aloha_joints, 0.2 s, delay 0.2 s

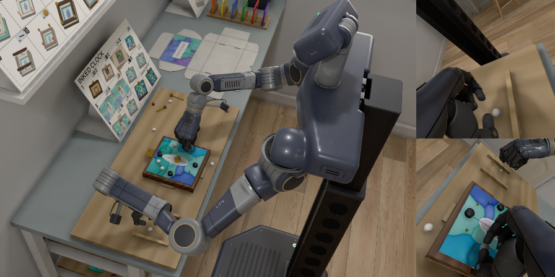R joints 48 45 -82 96 72 -73 -46, 418 -62 75, 0 0 -100, 9 100 0, 3, tips 18 33 107, 18 57 108, 6 45 62, -10 43 56, -22 42 51. L joints 42 61 -78 60 82 -115 -140, 435 276 56, 0 0 -100, 94 34 0, 12, tips 17 -28 106, 18 -66 107, 6 -44 74, -10 -40 66, -22 -39 59. Torso joints 608. Base. Camera 95 982 1330, 16 -65 -74, -95 -30 6
[0.736, 1.068, -1.362, 1.042, 1.436, -2.000, -2.445, 0.12, 0.017, -0.028, 0.106, 0.018, -0.066, 0.107, 0.006, -0.044, 0.074, -0.010, -0.040, 0.066, -0.022, -0.039, 0.059, 0.830, 0.793, -1.423, 1.678, 1.248, -1.280, -0.798, 0.03, 0.018, 0.033, 0.107, 0.018, 0.057, 0.108, 0.006, 0.045, 0.062, -0.010, 0.043, 0.056, -0.022, 0.042, 0.051, 0.608, 0.000, 0.000, 0.000]

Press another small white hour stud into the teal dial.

[0.731, 1.085, -1.432, 1.015, 1.481, -1.943, -2.460, 0.12, 0.017, -0.027, 0.106, 0.017, -0.066, 0.107, 0.006, -0.044, 0.074, -0.010, -0.040, 0.066, -0.021, -0.039, 0.059, 0.852, 0.769, -1.448, 1.685, 1.229, -1.270, -0.807, 0.00, 0.018, 0.041, 0.103, 0.020, 0.048, 0.103, 0.006, 0.044, 0.063, -0.010, 0.043, 0.056, -0.021, 0.041, 0.051, 0.607, 0.000, 0.000, 0.000]
